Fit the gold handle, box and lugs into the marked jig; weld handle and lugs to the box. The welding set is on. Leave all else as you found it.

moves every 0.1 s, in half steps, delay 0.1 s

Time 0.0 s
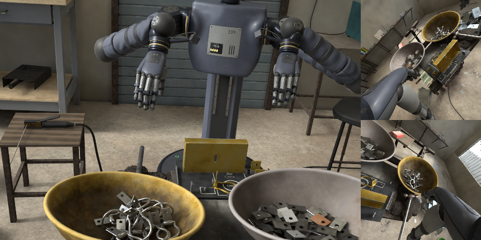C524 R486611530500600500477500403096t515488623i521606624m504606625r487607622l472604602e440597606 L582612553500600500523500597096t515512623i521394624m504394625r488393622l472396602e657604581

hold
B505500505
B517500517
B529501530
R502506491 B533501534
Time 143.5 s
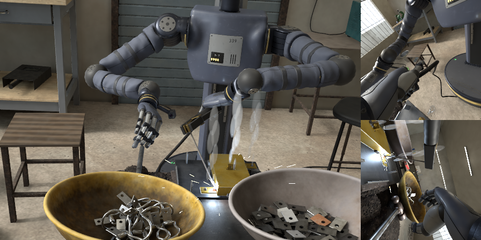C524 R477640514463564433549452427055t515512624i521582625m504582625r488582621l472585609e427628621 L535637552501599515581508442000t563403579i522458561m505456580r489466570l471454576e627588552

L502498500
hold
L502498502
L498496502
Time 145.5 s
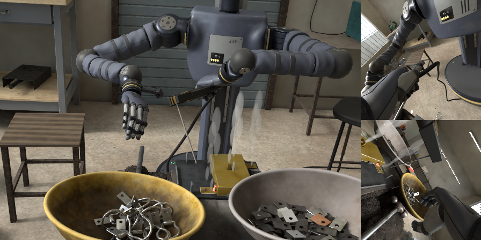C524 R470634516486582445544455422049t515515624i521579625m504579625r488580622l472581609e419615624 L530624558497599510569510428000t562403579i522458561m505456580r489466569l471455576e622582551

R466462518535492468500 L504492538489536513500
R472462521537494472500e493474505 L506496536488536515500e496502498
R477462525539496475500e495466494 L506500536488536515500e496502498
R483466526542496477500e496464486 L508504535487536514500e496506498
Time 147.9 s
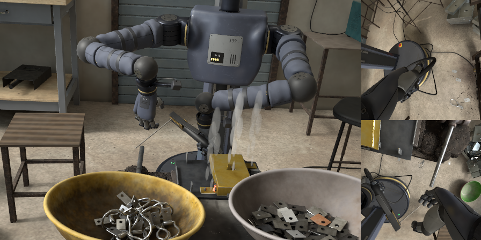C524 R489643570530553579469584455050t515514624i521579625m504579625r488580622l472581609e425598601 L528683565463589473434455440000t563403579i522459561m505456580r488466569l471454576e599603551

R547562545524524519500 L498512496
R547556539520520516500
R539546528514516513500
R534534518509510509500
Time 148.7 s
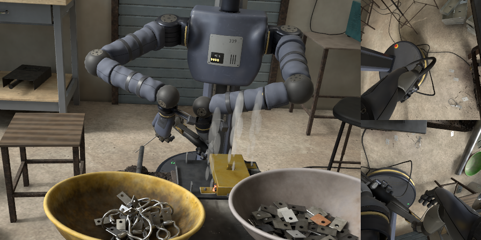C524 R504660581539542582449584481050t515514624i521579625m504579625r488580622l472582609e433606594 L528686564463589472432454444000t563403579i522459561m505456580r488466569l471454576e597605551

hold
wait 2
R505502506
R509506511
R516512520
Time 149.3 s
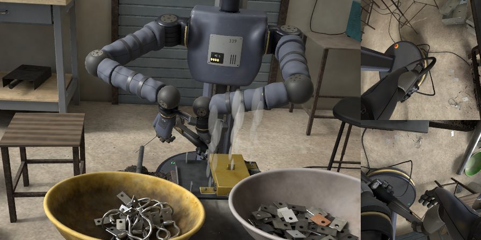C524 R505661582539542582449584481050t515514624i521579625m504579625r488580622l472582609e434607594 L528686564463589472432454444000t563403579i522459561m505456580r488466569l471454576e597605551

R523516526
R523518528
R521518528
R517514526
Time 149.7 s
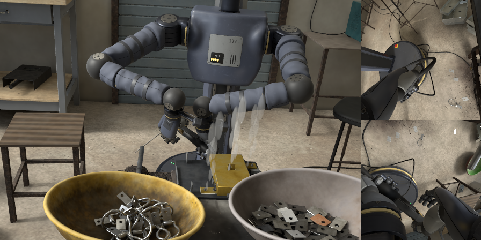C524 R509664587539542582449584481050t515514624i521579625m504579625r488580622l472582609e435609594 L528686564463589472432454444000t563403579i522459561m505456580r488466569l471454576e597605551

R513510523
R508508515
R505506511
hold
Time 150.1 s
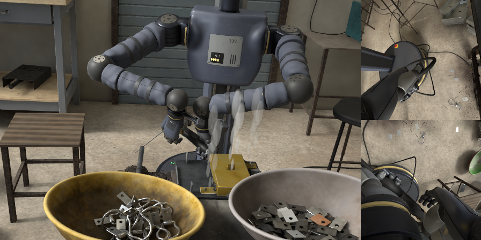C524 R512667591539542582449584481050t515514624i521579625m504579625r488580622l472582609e435612594 L528686564463589472432454444000t563403579i522459561m505456580r488466569l471454576e597605551

hold
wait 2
Rt500504500i500496500m500496500r500496500l500496500
Rt500505500i500495500m500495500r500495500
Rt500505500i500495500m500495500r500495500l500496500
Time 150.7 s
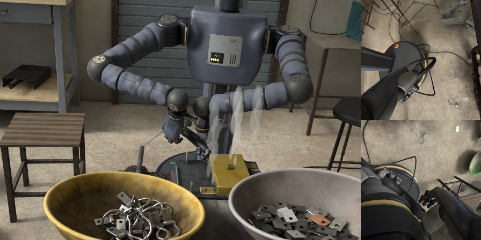C524 R512667592539542582449584481046t515516624i521577625m504577625r488578622l472579609e435612594 L528686564463589472432454444000t563403579i522459561m505456580r488466569l471454576e597605551

Rt500504500i500495500m500495500r500495500l500496500
Rt500504500i500495500m500495500r500495500l500495500
Rt500504500i500495500m500495500r500495500l500495500
Rt500504500i499500500m500495500r500495500l500495500
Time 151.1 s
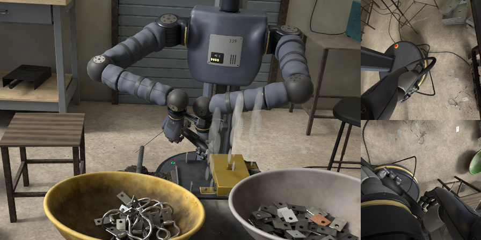C524 R512667592539542582449584481035t515521625i521572626m504571625r488571622l472574609e435612594 L528686564463589472432454444000t563403579i522459561m505456580r488466569l471454576e597605551

Rt500499500i500501500m500495500r500495500l500495500
Rt500506499i500495499m500499499r500495500l500495500
Rt501521495i500488498m500495498
Rt503534488i499482495m500492496
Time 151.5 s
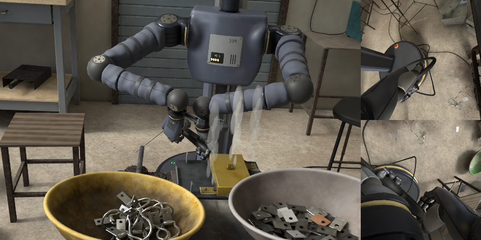C524 R512667591539543582449584481032t515522624i521570625m504569625r488565622l472567609e435612594 L528686564463589472431454444000t563403579i522459561m505456580r488466569l471454576e597605551

Rt503535486i499481494m500490496
Rt502531489m500488496r500499500l500498500
R498500500500500498500t503527491
Rt503528490
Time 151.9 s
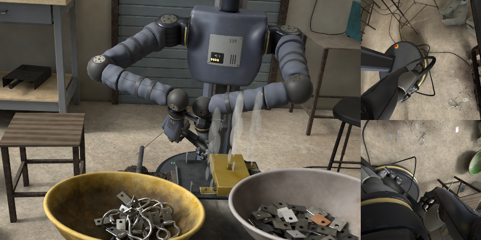C524 R512667591539543581449584480028t515526624i520570625m504569625r488564622l472565609e435612594 L528686564464589472431454443000t563403579i522459561m505456581r488466569l471454576e597605551

hold
Rt503531489i500481495
hold
Ri500480494
Rt502530489
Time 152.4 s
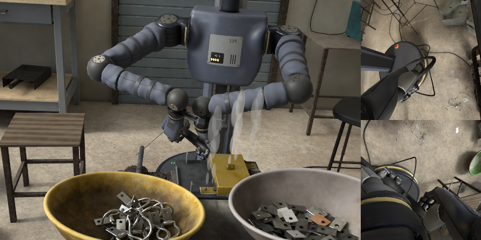C524 R512667591539543581449584480028t516527624i521570626m504569625r488563622l472565609e435612594 L528686564464589472431455443000t563403579i522459561m505456581r488466569l471454576e597605551

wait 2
Rt502532487i499479493m501487495 L500498500i500500502m500499498r500498501l500499500
Li499495520m500490514r500488518l499493505
Li500473539m500470527r499466533l499486512
Rt503530488i499476492m500485494r500495498l500498500 Li501465536m500466525r499464529l497482512
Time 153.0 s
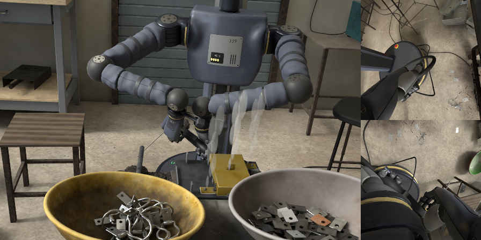C524 R512667591539543581449584480024t515529623i521569625m504568625r488563622l472565609e435612594 L527686564464589472431454443000t563403579i522459567m505453585r488463576l471451578e597605551

Li501469520m500475511r498471515l498485508
Li501486506m499486504r499486504
Rt501526491i501478493m501486495r500498500 Li500492502r499493501
Rt500519494i501481494m501488496r500500501 Li500496501
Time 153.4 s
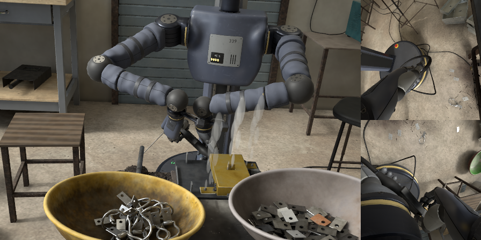C524 R512667592539542582449584481023t516530623i519569626m503568625r488561620l473563609e435612595 L528686564463589472432454443000t564404580i523424604m505419609r487425605l469433591e597605551

Rr500499500 Lr500498500
Rt500524492i500480494m500487496r500498499
Rt500527490i500479493r500497499
Rt501531488i500477492m501486495
hold
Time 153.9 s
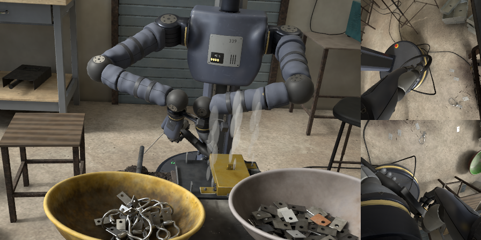C524 R512667592539542582449584481024t516529623i521568626m504567625r488561621l473563609e435612595 L528686564463589473432454443000t564404580i523420605m504416611r487422605l468432591e597605551

hold
Rt500530488
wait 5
L502500502
L504500504
L509496507t499501500
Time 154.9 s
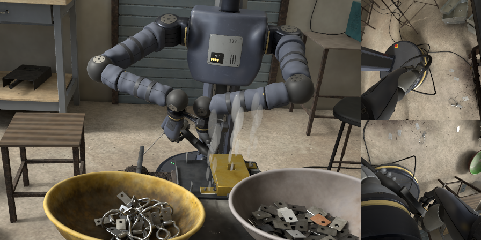C524 R512667592539542582449584481024t517529623i521568626m505567625r487561621l473563609e435612594 L528686564463589473432454443000t565404580i523420605m504416611r487422605l468432591e598605551

L516492514
L526490517
R496498502t498523492i499481494m499487495 L538490520t501500500
R488500503t497520494i499483495m499488496 L550488516
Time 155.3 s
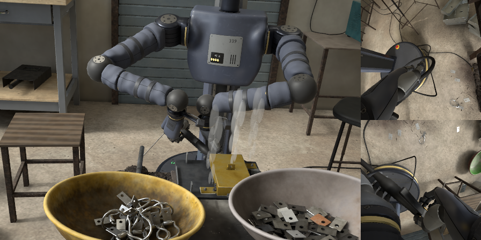C524 R512667591539542582450584481024t516529623i521568626m505567625r487561621l473563609e435612594 L531684567463589473432454443000t563405579i523420605m504416611r487422605l468432591e601604551

R478502504498498500500 L559490509
R466506506498496500500 L566494499
R455510509496494498500 L569500490e565484505
R439514513494494499500t500522493m501489496r501499500 L571502488500496498500e565482507
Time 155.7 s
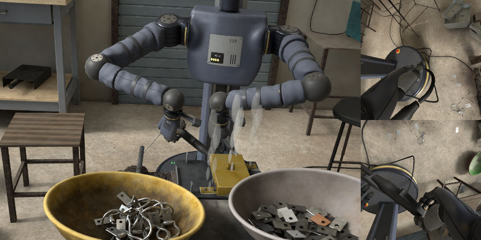C524 R508668592538543582450584479024t514527624i521567626m504566625r487561621l473563609e432611597 L543682569463588472432453443000t564405580i523420605m504416611r487422605l468432591e612602551

R425518517492492499500 L568502496500492498500
R413524518492488499500t501524492r500498499 L562502513500486500500
R406526523490486499500t501527490i500482494m500488495r500496499 L556500530500478500500
R400528527488484499500t502530489i499480493m500487495e456472575 L551500541500472500500
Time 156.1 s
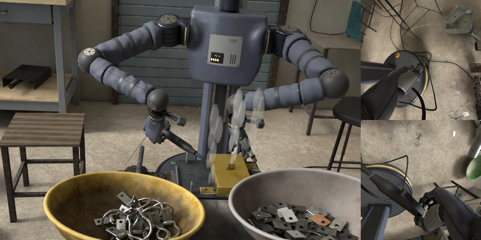C524 R492672596534546582453584472024t514528624i521567626m505567626r488562622l473563609e424608608 L558683568464589470435454440000t564405580i523420605m504416611r487422605l468432591e626599553

R399530530486482500500t503532488m500486494r501495498e460468577 L547500543500472500500
R399530532486482500500t504531488i499480492r501494498 L539500538500476500500
R401530533486482502500 L527500527500482500500
R399528536484482504500 L514500517500490498500
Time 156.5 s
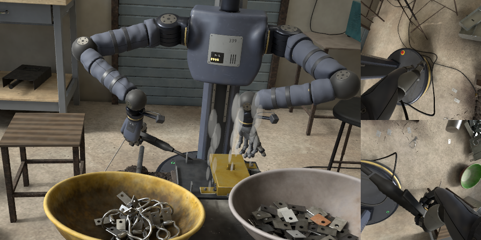C524 R470679602524553581458581459023t513528624i520566625m504567626r488563622l473563609e415603625 L568683576471588464448453428000t564405580i523420605m504416611r487422605l468432591e636601556

R400528538482482504500
R401528535480480504500 L502500502
R403526533476480505500t506531488i500481493r500492497
R405524531474480505500
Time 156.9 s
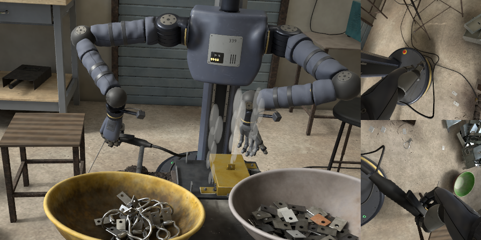C524 R448686609513563577464575445023t512528623i520565625m504567626r488564623l473563609e411596643 L570683578473589462451454426000t564405580i523420605m504416611r487422605l468432591e637601557

R405522531474478505500t508531488
R409520529472478505500
R412518526471478507500
R417514528471478507500t509531488i499482494r501491496
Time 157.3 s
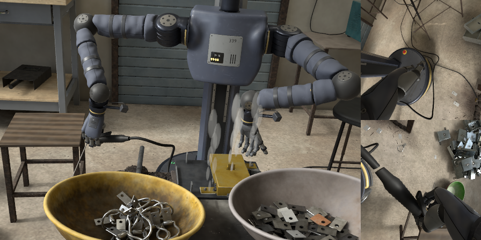C524 R427692615500576565473562427022t511528624i521565625m504567626r487564623l473563609e411587659 L570683578473589462451454426000t564405580i523420605m504416611r487422605l468432591e637601557

R419512527470478505500e513466557
R421508531470478505500
R423504535470478505500
R430500540474480503500t510532488i499483494
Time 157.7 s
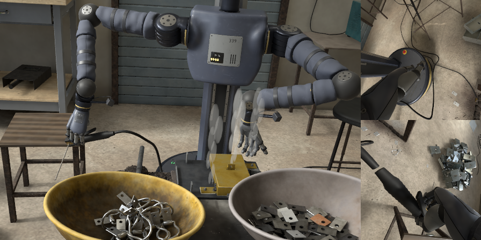C524 R409695621489588546485544412022t512528624i521564625m504566626r487564622l473563609e413580671 L570683578473589462451454426000t564405580i523420605m504416611r487422605l468432591e637601557

R442496541478484500500
R450496540482486500500
R456492535486490502500t511532487
R465492526490494503500
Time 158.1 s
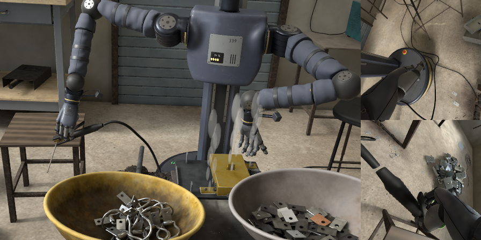C524 R396696629484594530497530405022t512528624i522564625m504566626r487564622l473563609e415573673 L570683578473589462451454426000t564405580i523420605m504416611r487422605l468432591e637601557

R472492521492496503500e497480470
R474492519494498503500e497486476
R474492519494498503500e498490484
R476492519494498503500
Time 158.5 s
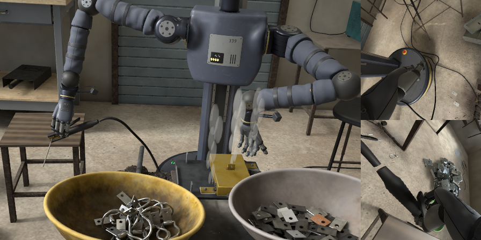C524 R390695634482596523502524403022t513528624i522564625m504566625r487563622l473563609e414568664 L570683578473589462451454426000t564405580i523420605m504416611r487422605l468432591e637601557

R480494520494498501500 L500500500
R477492525494498501500
R459486549492496503500t511533487r501493497
R442478573490496503500
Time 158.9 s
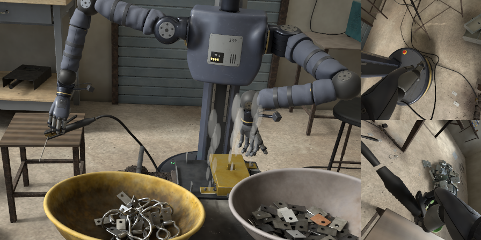C524 R386694638482596519504520402022t514528624i522564625m504566625r487562622l473563609e413567663 L570683578473589462451454426000t564405580i523420605m504416611r487422605l468432591e637601557

R433470586492496503500
R436468588494498503500
R437462586497498506500t507533487r500497499
R439456583499498508500
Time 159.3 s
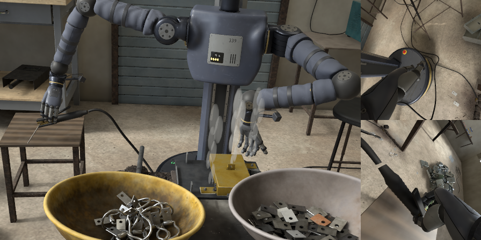C524 R372689655480597513508515401022t518527624i521565625m504564625r488559620l473563609e413569663 L570683578473589462451454426000t564405580i523420605m504416611r487422605l468432591e637601557

R443452579501498508500
R446454573503498508500t503532487i499481493
R451458562503496508500
R459462551503496508500t500532487m500491496
